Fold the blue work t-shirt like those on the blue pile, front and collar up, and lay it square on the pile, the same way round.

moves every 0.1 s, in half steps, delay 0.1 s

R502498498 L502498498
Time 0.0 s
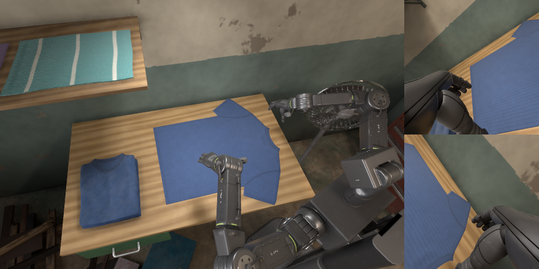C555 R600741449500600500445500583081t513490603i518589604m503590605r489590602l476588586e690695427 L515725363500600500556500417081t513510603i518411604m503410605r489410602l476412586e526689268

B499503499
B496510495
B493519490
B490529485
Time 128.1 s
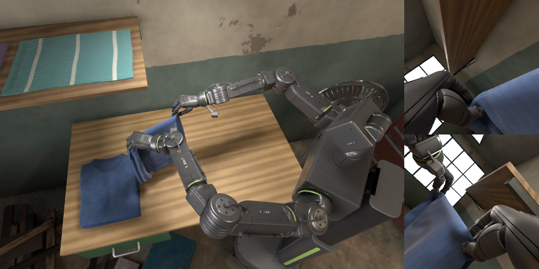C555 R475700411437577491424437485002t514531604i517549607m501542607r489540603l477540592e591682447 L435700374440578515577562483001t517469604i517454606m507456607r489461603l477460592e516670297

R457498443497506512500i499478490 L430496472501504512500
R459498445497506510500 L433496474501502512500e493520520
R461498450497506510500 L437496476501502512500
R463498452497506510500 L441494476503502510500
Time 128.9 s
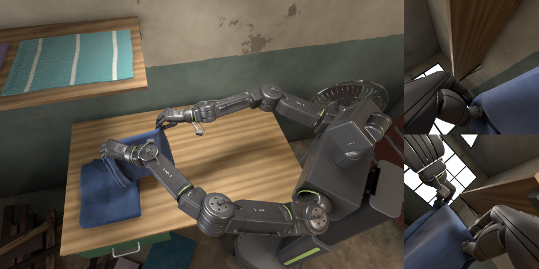C555 R459700394430571493430429491001t515532604i517549607m501542607r489540603l477540592e577692430 L412699366432571519569570482002t517469604i517454606m507456607r489461603l477460592e513677300

R474498466 L461496484502500508500
R478498469498504506500 L465496484502500508500
R480496471500504506500 L471498486
R485498475498504506500 L475498486502500506500
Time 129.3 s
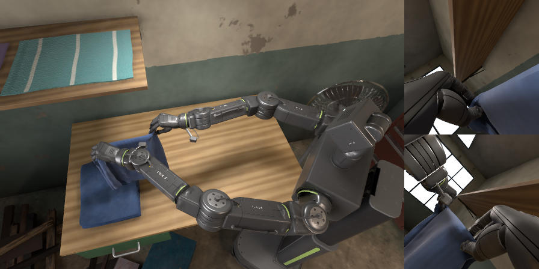C555 R454699387427568494432427494001t515532604i517549607m501542607r489539603l477540592e571694419 L405699363430568520566573482002t517469604i517454606m507456607r489461603l477460592e512682305

R491498485
hold
R504498500
L504496500
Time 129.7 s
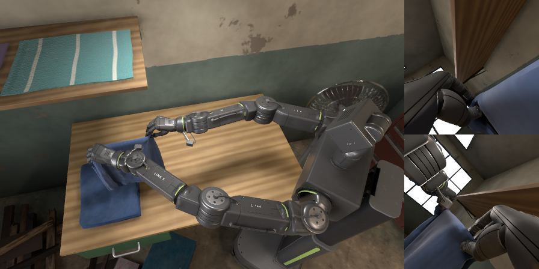C555 R451699385426567494433426495001t515532604i517549607m501542607r489539603l477540592e570695415 L402699362429567520564574482002t517469604i517454606m507456607r489461603l477460592e512683307

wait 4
L506498500
hold
hold
hold
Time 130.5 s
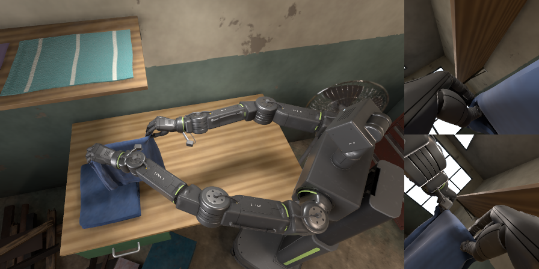C555 R451699385426567495433426495001t515532604i517549607m501542607r489539603l477540592e570695415 L402699362428567520564574482002t517469604i517454606m507456607r489461603l477460592e512684308

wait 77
R508492504 L506492500
R508486504 L506486500
R508478504 L506478500
R508472502e502476496 L506472500
R508472502 L506472500
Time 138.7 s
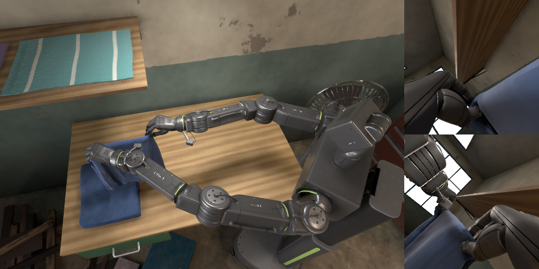C555 R451697385426567494433426495001t515532604i517549607m501542607r489539603l477540592e570694415 L402697362428567520564574482002t517469604i517454606m507456607r489461603l477460592e512683308

R508474502 L506476500
hold
L506490498
hold
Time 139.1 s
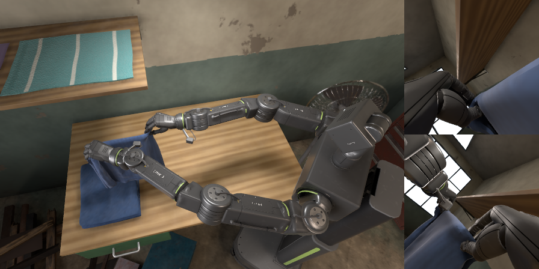C555 R452694384426567494433426495001t515532604i517549607m501542607r489539603l477540592e570691414 L402694362428567520564574482002t517469604i517454606m507456607r489461603l477460592e513681309

hold
hold
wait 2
B503502498
B510508494
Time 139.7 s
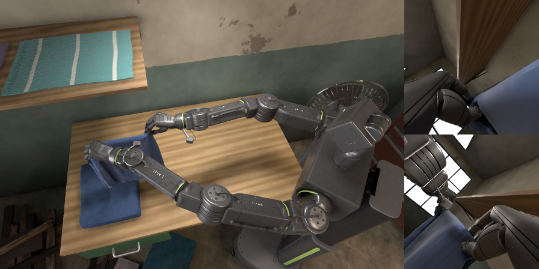C555 R452694384426567495433426495001t515532604i517549607m501542607r489539603l477540592e570691414 L402693362428567520564575482002t517469604i517454606m507456607r489461603l477460592e513681309

B520517487
B530525481
R492506504 B537531476
B543535473
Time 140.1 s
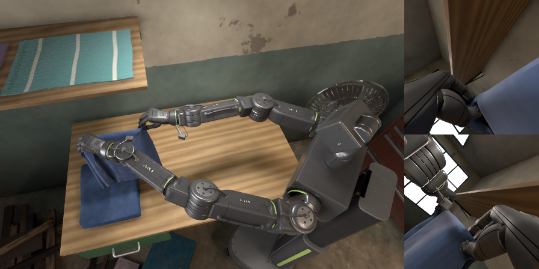C555 R442693391425567498433425498001t515532604i517549607m501542607r489539603l477540592e563691415 L391693371429567524563575479002t517469604i517454606m507456607r489461603l477460592e502681312

B546537471
B547538470
B545536471
B540533474
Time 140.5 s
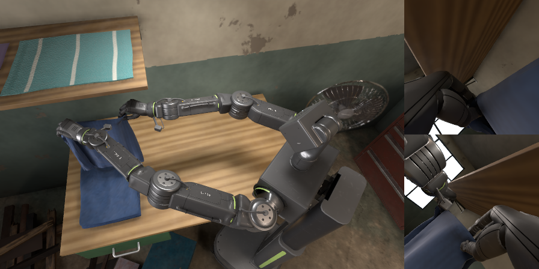C555 R418694406426567505433426504001t515532604i517549607m501542607r489539603l477540592e540691419 L366694391432567530561574473002t517469604i517454606m507456607r489461603l477460592e468681323

B534528479
B526521484
B516513490
hold
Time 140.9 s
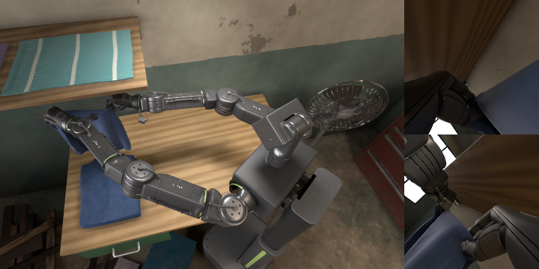C555 R407694415426567509433426508001t515532604i517549607m501542607r489539603l477540592e531690422 L354694402434567534560574470002t517469604i517454606m507456607r489461603l477460592e455680328

hold
hold
hold
hold
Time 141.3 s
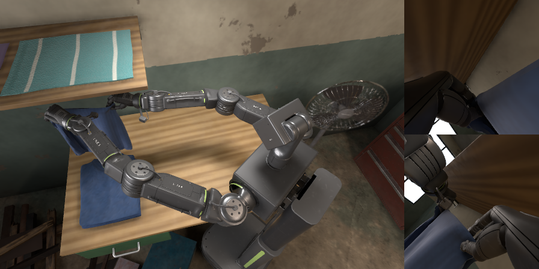C555 R408693415426567509434425508001t515532604i517549607m501542607r489539603l477540592e530690422 L355692403433566534559575470002t517469604i517454606m507456607r489461603l477460592e453681329

hold
hold
hold
hold
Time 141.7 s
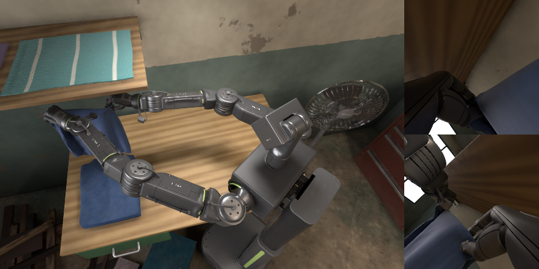C555 R407694415426567509434426508001t515532604i517549607m501542607r489539603l477540592e530691422 L354694403434567534559574470002t517469604i517454606m507456607r489461603l477460592e453681329

hold
hold
R504500500 L504500498500500500500
L506498498
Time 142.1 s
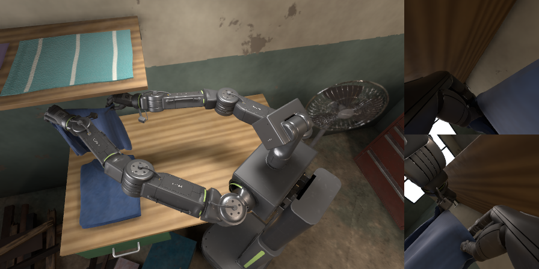C555 R407694415426567509434426508001t515532604i517549607m501542607r489539603l477540592e529691422 L354694403434567534559574470002t517469604i517454606m507456607r489461603l477460592e453681329

hold
hold
hold
R508498502
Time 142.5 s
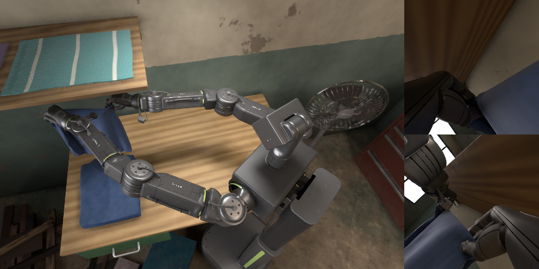C555 R407694415426567509434426508001t515532604i517549607m501542607r489539603l477540592e529690421 L354693403434567534559575469002t518469604i517454606m507456607r489461603l477460592e453681329

hold
hold
hold
hold
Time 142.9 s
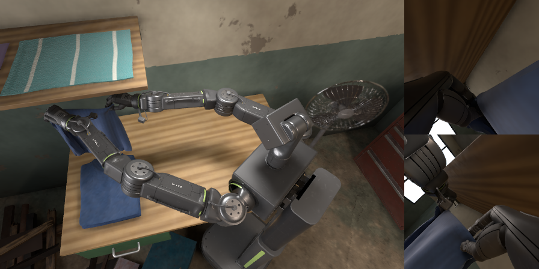C555 R407694415426567509434426508001t515532604i517549607m501542607r489539603l477540592e529690421 L354693403434567534559575469002t518469604i517454606m507456607r489461603l477460592e453681329

hold
hold
hold
hold
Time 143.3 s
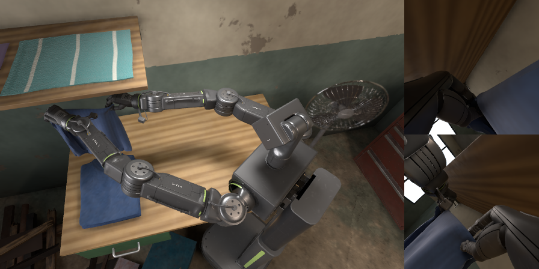C555 R407694415426567509434426508001t515532604i517549607m501542607r489539603l477540592e529690421 L354693403434567534559575469002t518469604i517454606m507456607r489461603l477460592e453681329

hold
hold
hold
hold
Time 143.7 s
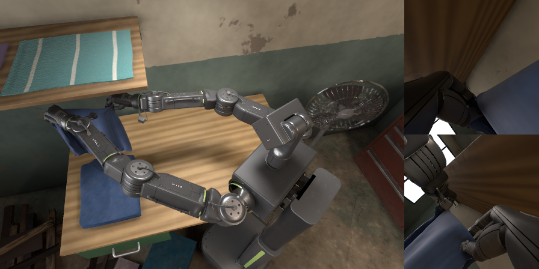C555 R407694415426567509434426508001t515532604i517549607m501542607r489539603l477540592e529690421 L354693403434567534559575469002t518469604i517454606m507456607r489461603l477460592e453681329

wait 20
R508500502500502500500 L506500498500500500500
R508500502500506500500 L506500498500502500500
R508500504500508500500 L506500498500504500500
R508500504500512500500 L506502498500506500500
R508502504500514500500e495498490 L504502498500508500500
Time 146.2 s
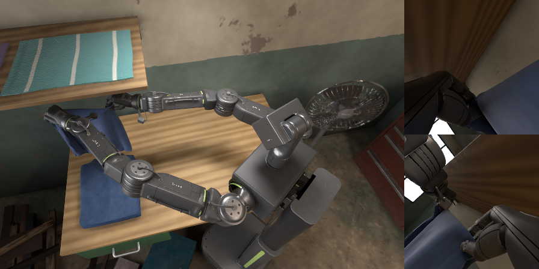C555 R407694415426567511434426510001t515532604i517549607m501542607r489539603l477540592e529691421 L354694403434567535559574468002t518469604i517454606m507456607r489461603l477460592e453681329

R506502504500516500500e495494486 L504502498500510500500
R506502504500516500500 L506502500500510500500
R508502506500518500500 L506502500500510500500
R508502506500518500500 L506504498500510500500
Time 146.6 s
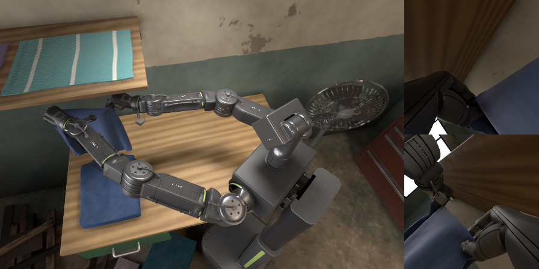C555 R407694416428567517435426515001t515532604i517549607m501542607r489539603l477540592e528690419 L354694403437567539557574465002t518469604i517454606m507456607r489461603l477460592e453681329

R508502504500516500500 L506504498500510500500
R506500504500512500500 L508502498500508500500
R506500504498510500500 L508500498500506500500
hold
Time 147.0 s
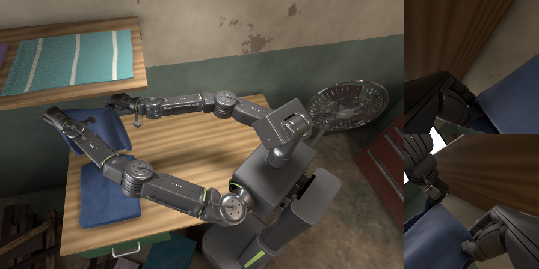C555 R407695417429567522436426519001t515532604i517549607m501542607r489539603l477540592e528691418 L354695403439567542555574462001t518469604i517454606m507456607r489461603l477460592e453681329

hold
hold
R508498502500502500500
L508500498
hold
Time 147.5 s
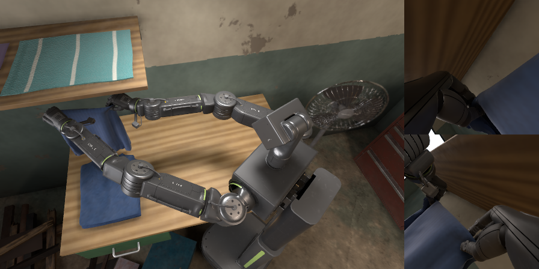C555 R407695417430567524437426522001t515532604i518549607m501542607r489539603l477540592e527691417 L354695403439567543555574461001t518469604i517454606m507456607r489461603l477460592e453681329

hold
R508500500 L508500498
R508510502e498514496 L508510498e502518508
R508528502e498530496 L508528498e502534508
R508544502e498546496 L508544498e500550506
R506552502e498552496 L508552498e500556504
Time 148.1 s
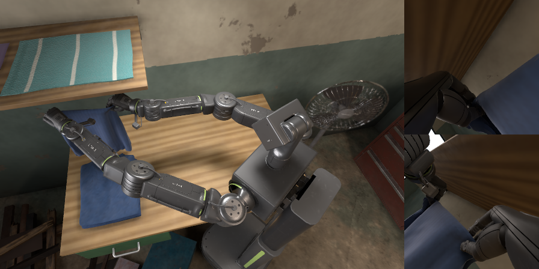C555 R407698417430567524437426522001t515532604i518549607m501542607r489539603l477540592e527694417 L354698403439567543555574461001t518469604i517454606m507456607r489461603l477460592e453685330

R506546502e498550496 L508546498e502552506
R508530502 L508530498e504538508
Le506520508
hold
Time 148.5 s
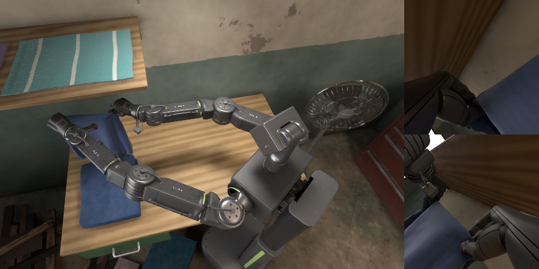C555 R407705417430567524437426522001t515532604i518549607m501542607r489539603l477540592e527701417 L354705403439567543555574461001t518469604i517454606m507456607r489461603l477460592e453692330

hold
hold
L508500498
hold
hold
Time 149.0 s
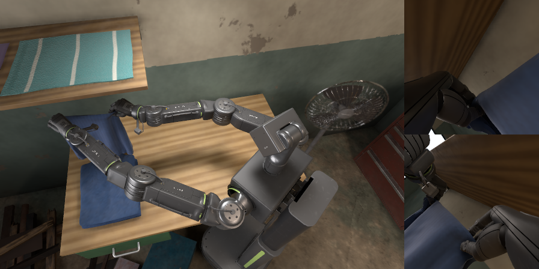C555 R407705417430567524437426522001t515532604i518549607m501542607r489539603l477540592e527701417 L354705403439567543555574461001t518469604i517454606m507456607r489461603l477460592e453692330

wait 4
R506500502 L508502498
R506512502e498514496 L508512498e502518506
R508528502e498530496 L508530498e500534506
R508546502e498546498 L508546498e500550504
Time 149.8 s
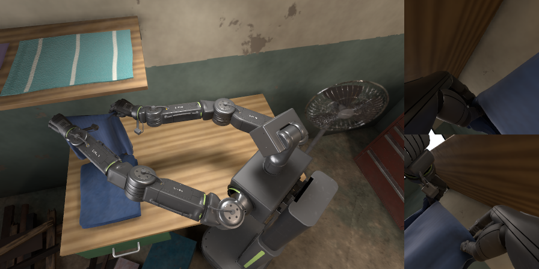C555 R407707417430567524437426522001t515532604i518549607m501542607r489539603l477540592e527702417 L354707403439567543555574461001t518469604i517454606m507456607r489461603l477460592e453694330

R506554502e498554498 L508554498e500558502
R506552502e498554496 L508552498e500556504
R506536502e498544496 L508538496e504544508
R508518500
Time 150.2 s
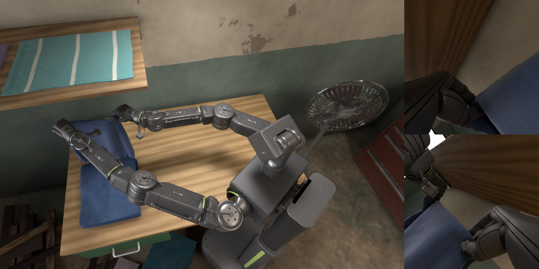C555 R407716417430567524437426522001t515532604i518549607m501542607r489539603l477540592e527711417 L354716403439567543555574461001t518469604i517454606m507456607r489461603l477460592e453702329

hold
hold
hold
hold
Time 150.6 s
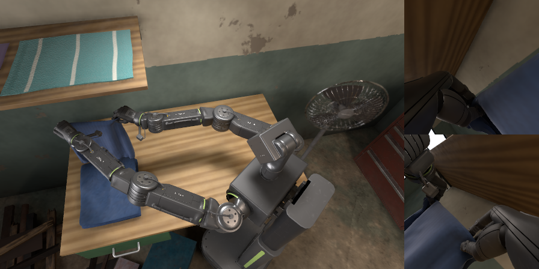C555 R407716417430567524437426522001t515532604i518549607m501542607r489539603l477540592e527712417 L354716403439567543555574461001t518469604i517454606m507456607r489461603l477460592e453703330

hold
hold
hold
hold
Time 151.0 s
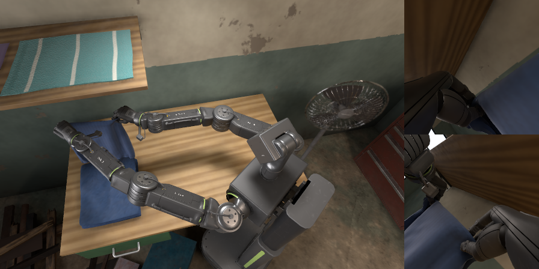C555 R407716417430567524437426522001t515532604i518549607m501542607r489539603l477540592e527712417 L354716403439567543555574461001t518469604i517454606m507456607r489461603l477460592e453703330

hold
hold
hold
hold
hold
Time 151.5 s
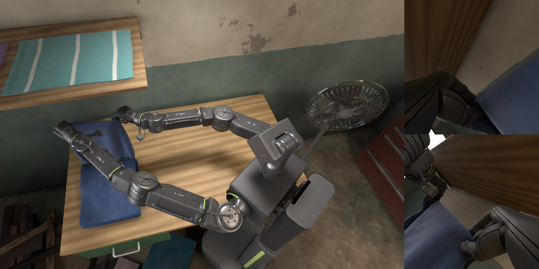C555 R407716417430567524437426522001t515532604i518549607m501542607r489539603l477540592e527712417 L354716403439567543555574461001t518469604i517454606m507456607r489461603l477460592e453703330

hold
R508504498 L508504494500502500500
R508510492 L509510491500504500500
R511516487500502500500 L511518483498508500500
R511520481 L511522479498510498500
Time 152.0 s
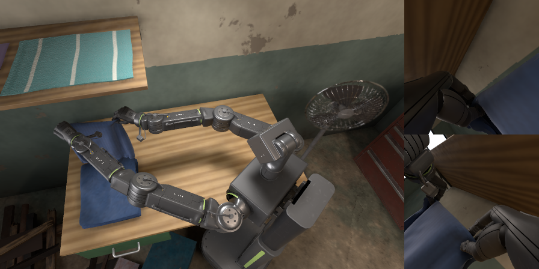C555 R407718416430567524437426522001t515532604i518549607m501542607r489539603l477540592e527713417 L354718402440567544554574460001t518469604i517454606m507456607r489461603l477460592e452704327

R511524477 L512526473498512498500
R514528471500502500500 L512528471498514498500
R514532469 L514532467498514496500
R514534463 L514534463498516496500
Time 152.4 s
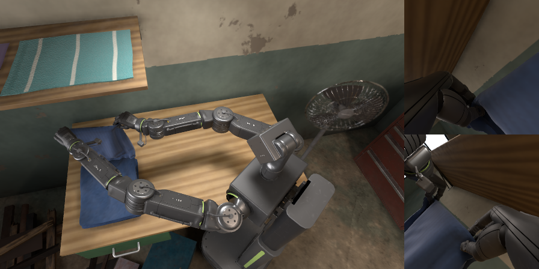C555 R408722411430567525437426522001t515532604i518549607m501542607r489539603l477540592e527716417 L355722398444568547552573455001t518469604i517454606m507456607r489461603l477460592e451705321

R514534461 L515536459496516496500
R515536457498498500500 L513538457496516496500
R515536455498494500500 L515538455496516496500
R515536453498492500500e496520494 L515540453496516496500
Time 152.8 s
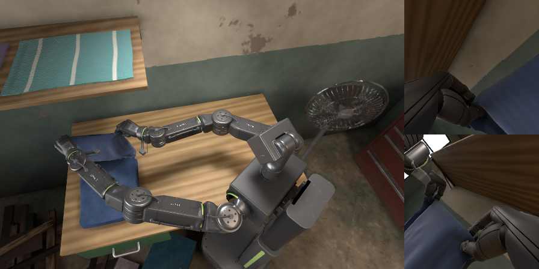C555 R410728404430567524436426522001t515532604i518549607m501542607r489539603l477540592e527720416 L356728391450570551549571449001t518469604i517454606m507457607r489461603l477460592e450706314

R515538453500492500500e498520494 L515538451496516496500
R515536453500492500500e496518492 L513538451496516496500
R513536453 L513536453496516496500
R513532455500492498500 L513532455496516496500e499522476
